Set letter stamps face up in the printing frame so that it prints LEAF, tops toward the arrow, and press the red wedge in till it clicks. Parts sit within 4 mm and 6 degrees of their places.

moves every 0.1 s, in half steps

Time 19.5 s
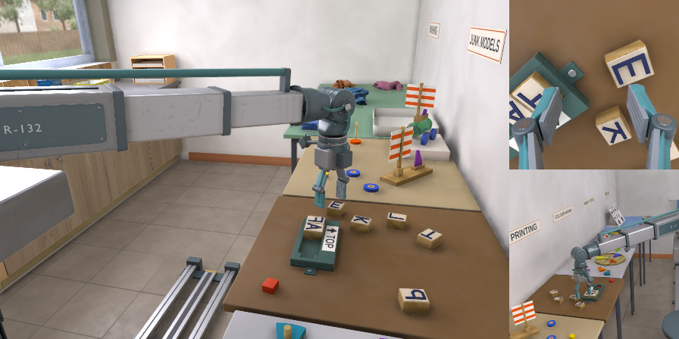C521 R542601459500600500576500565060e518541446

R541510561500418500500
R527520540500444500500
R512524521
R504524509
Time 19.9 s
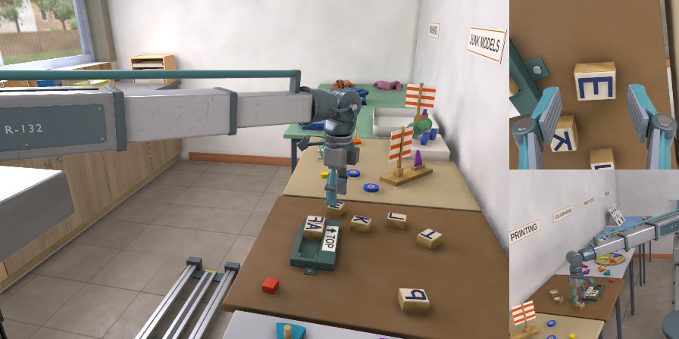C521 R546603466500600500552500585060e524543454

hold
hold
hold
hold
R500504500
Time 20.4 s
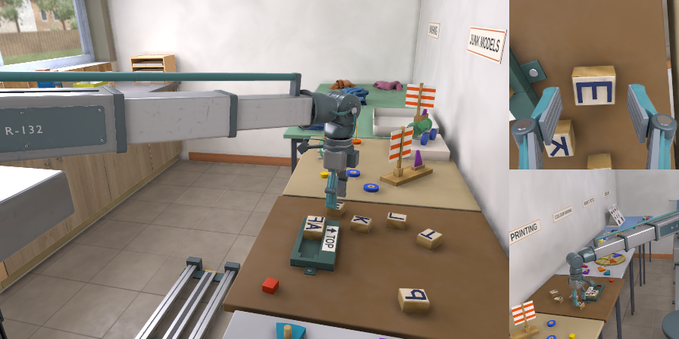C521 R546605466500600500552500586060e524545454

R502508500
R502516500
R502520500500500500486
R500520500
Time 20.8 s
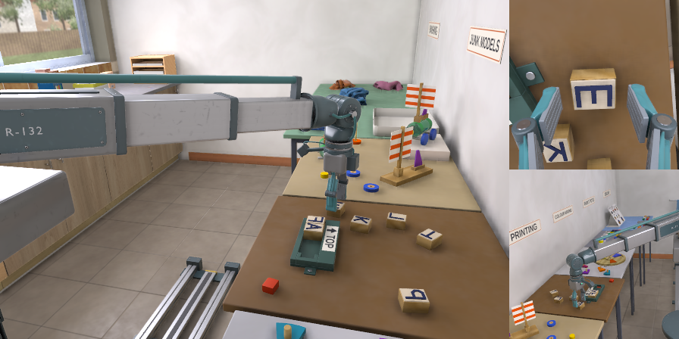C521 R546607466500600500552500585060e524547454

R500516500
hold
hold
hold
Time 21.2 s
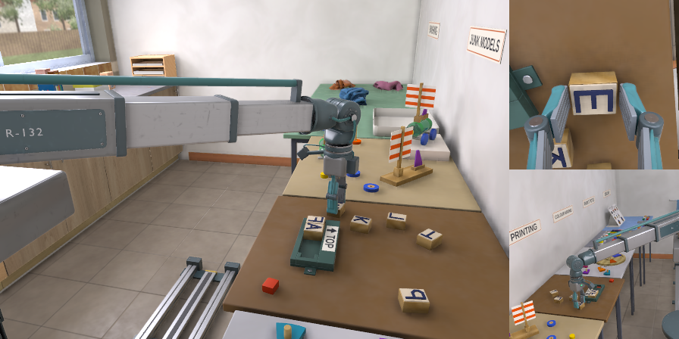C521 R546609466500600500552500585046e524549454

R500500500500500500485
hold
hold
hold
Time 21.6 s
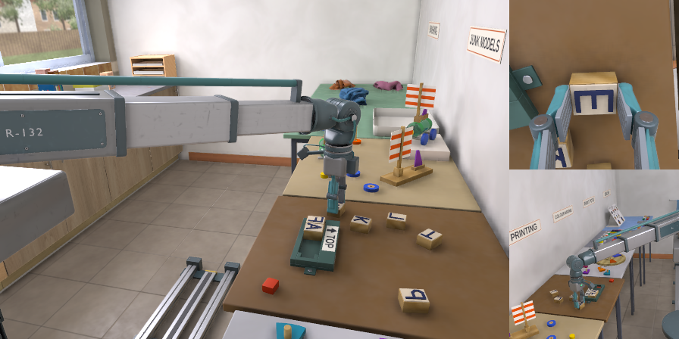C521 R546609466500600500552500585040e524549454

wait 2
R500488500
R500472498500498500500
R497448495500494500500
R494432489500484500500
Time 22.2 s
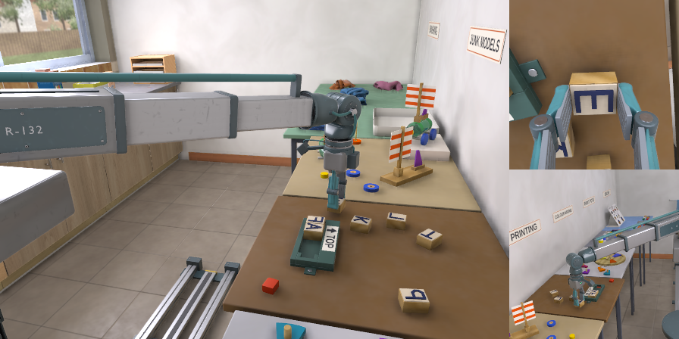C521 R546604466500600500550500586040e524546454

R482440470500458500500
R470460447500428500500
R456480424500396500500
R449492410500376500500
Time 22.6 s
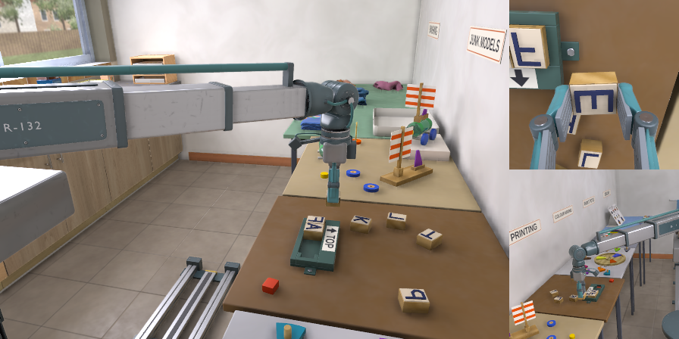C521 R541597458500600500514500599040e520539448

R444498403500364500500
R443500399500360502500
R441500398498358502500
R443500399498358500500
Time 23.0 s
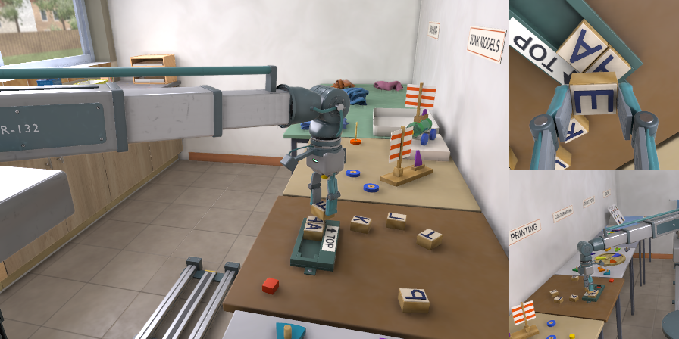C521 R532597442500600500442500582040e511538433

R445500407498368500500
R454502417500384500500
R467512442500416500500
R481522463500448500500
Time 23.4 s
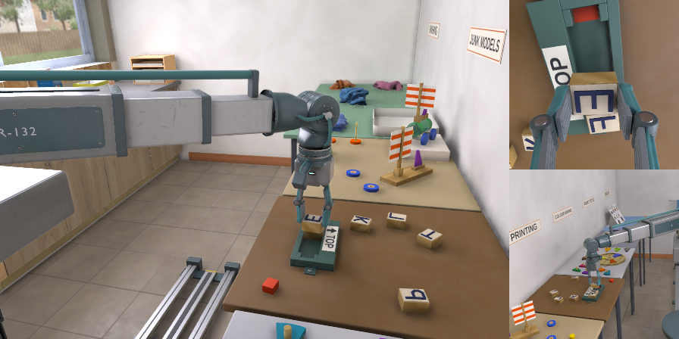C521 R525598430500600500407500536040e503539421

R491530484
R497530493
R498524498
R500512500500498500500
